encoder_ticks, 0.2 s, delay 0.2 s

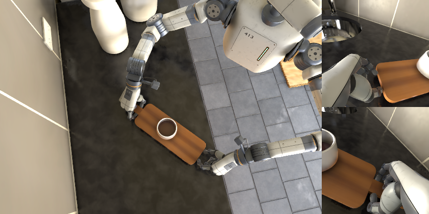R joints 28 48 -14 100 55 -74 27, 506 -253 29, 0 30 -96, 100 -5 -2, 16, tips 16 25 107, 20 67 108, 6 45 63, -10 43 56, -22 42 51. L joints 77 54 -93 99 76 -24 64, 518 71 49, -3 -70 -71, -100 2 2, 13, tips 12 -28 125, 18 -72 123, 5 -40 64, -10 -38 59, -21 -37 55. Torso joints 576. Camera 698 -15 1109, -23 -15 -96, -55 83 0
2367,2589,1887,3182,2673,1209,2351,16,16,25,107,20,67,108,6,45,63,-10,43,56,-22,42,51,2922,2661,995,3178,2914,1777,2778,13,12,-28,125,18,-72,123,5,-40,64,-10,-38,59,-21,-37,55,576

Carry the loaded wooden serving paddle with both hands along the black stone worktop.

2301,2576,1879,3222,2646,1254,2370,1,21,48,95,21,45,96,6,45,62,-10,42,56,-22,42,51,2861,2694,987,3211,2858,1835,2792,13,13,-28,125,21,-72,123,5,-40,64,-10,-38,59,-20,-37,55,576
